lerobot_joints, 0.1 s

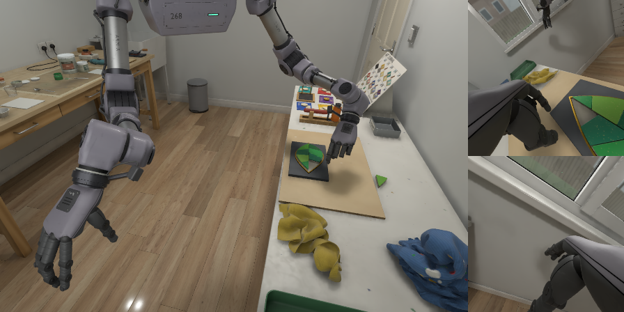R joints 18 10 83 -21 -70 55, 575 -423 173, 14 -1 -99, 61 -79 9, 96, tips 15 -12 123, 26 105 124, 5 106 125, -16 106 122, -40 102 103. L joints -3 36 91 74 -67 -64, 419 372 76, 5 -10 -99, -55 83 -11, 21, tips 15 -21 125, 23 -72 126, 5 -43 74, -11 -40 66, -27 -38 59. Torso joints 649. Base. Camera 988 -334 620, -74 39 -55, 46 89 2
{"right_j1.pos": 17.5, "right_j2.pos": 9.9, "right_j3.pos": 82.9, "right_j4.pos": -20.7, "right_j5.pos": -69.8, "right_j6.pos": 55.2, "right_grip.pos": 100, "right_thumb_x.pos": 15.0, "right_thumb_y.pos": -12.0, "right_thumb_z.pos": 123.1, "right_index_x.pos": 25.9, "right_index_y.pos": 105.4, "right_index_z.pos": 124.4, "right_middle_x.pos": 5.0, "right_middle_y.pos": 106.3, "right_middle_z.pos": 125.3, "right_ring_x.pos": -16.1, "right_ring_y.pos": 106.2, "right_ring_z.pos": 121.7, "right_little_x.pos": -39.7, "right_little_y.pos": 102.0, "right_little_z.pos": 103.2, "left_j1.pos": -2.6, "left_j2.pos": 35.6, "left_j3.pos": 91.3, "left_j4.pos": 74.2, "left_j5.pos": -66.7, "left_j6.pos": -64.1, "left_grip.pos": 22, "left_thumb_x.pos": 14.8, "left_thumb_y.pos": -21.3, "left_thumb_z.pos": 124.8, "left_index_x.pos": 22.7, "left_index_y.pos": -71.7, "left_index_z.pos": 125.7, "left_middle_x.pos": 5.0, "left_middle_y.pos": -43.5, "left_middle_z.pos": 74.2, "left_ring_x.pos": -11.3, "left_ring_y.pos": -40.3, "left_ring_z.pos": 66.2, "left_little_x.pos": -27.0, "left_little_y.pos": -37.6, "left_little_z.pos": 59.2, "t1.pos": 648.7, "forward.pos": 0.0, "left.pos": 0.0, "turn_left.pos": 0.0}

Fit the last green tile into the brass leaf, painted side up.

{"right_j1.pos": 17.5, "right_j2.pos": 9.9, "right_j3.pos": 82.8, "right_j4.pos": -20.8, "right_j5.pos": -69.8, "right_j6.pos": 55.2, "right_grip.pos": 100, "right_thumb_x.pos": 15.0, "right_thumb_y.pos": -12.0, "right_thumb_z.pos": 123.1, "right_index_x.pos": 25.9, "right_index_y.pos": 105.4, "right_index_z.pos": 124.4, "right_middle_x.pos": 5.0, "right_middle_y.pos": 106.3, "right_middle_z.pos": 125.3, "right_ring_x.pos": -16.1, "right_ring_y.pos": 106.2, "right_ring_z.pos": 121.8, "right_little_x.pos": -39.7, "right_little_y.pos": 102.0, "right_little_z.pos": 103.2, "left_j1.pos": -4.5, "left_j2.pos": 35.8, "left_j3.pos": 92.4, "left_j4.pos": 66.7, "left_j5.pos": -56.1, "left_j6.pos": -48.7, "left_grip.pos": 22, "left_thumb_x.pos": 14.6, "left_thumb_y.pos": -21.1, "left_thumb_z.pos": 124.8, "left_index_x.pos": 23.0, "left_index_y.pos": -71.8, "left_index_z.pos": 125.7, "left_middle_x.pos": 5.0, "left_middle_y.pos": -43.7, "left_middle_z.pos": 73.3, "left_ring_x.pos": -11.4, "left_ring_y.pos": -40.3, "left_ring_z.pos": 66.3, "left_little_x.pos": -27.1, "left_little_y.pos": -37.6, "left_little_z.pos": 59.3, "t1.pos": 648.7, "forward.pos": 0.2, "left.pos": 0.0, "turn_left.pos": 0.0}
